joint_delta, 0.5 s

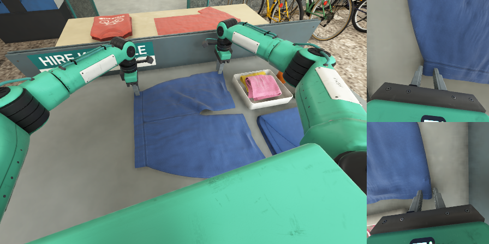R joints 78 42 -80 56 81 -86 -66, 745 -438 26, 0 -1 -100, 98 -17 0, 28. L joints 81 8 -87 58 82 -87 -48, 720 13 27, -2 0 -100, -99 13 2, 28. Torso joints 565. Base. Camera 126 -25 545, 55 -18 -82, -32 -95 0

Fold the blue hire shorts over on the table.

R496500500500499504500500 L497500499500497503501500 B500500500
